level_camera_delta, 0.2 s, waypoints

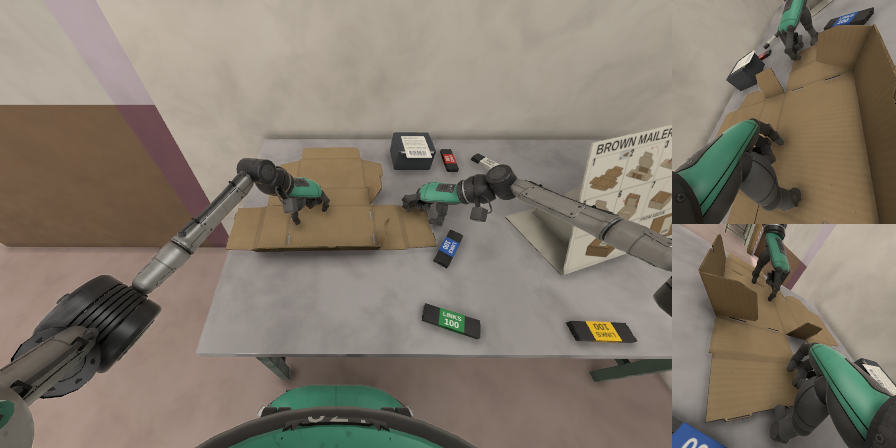R 229 535 454, -17 98 5, -84 -17 51, 34, tips 13 13 109, 16 79 109, 6 44 74, -10 40 66, -22 39 60. L -69 523 454, -1 100 2, -82 0 -57, 46, tips 12 -5 123, 15 -90 124, 6 -44 74, -10 -40 66, -21 -39 60. Base. Head 0 46. Camera 1319, 0 78 63, 100 0 0

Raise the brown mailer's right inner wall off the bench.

R494489503503501506498t503502500i500500500m500500500r500500499l500500500 L499516499499500500485t502490500i501501500m500501500r500500500l500500500 B500500500
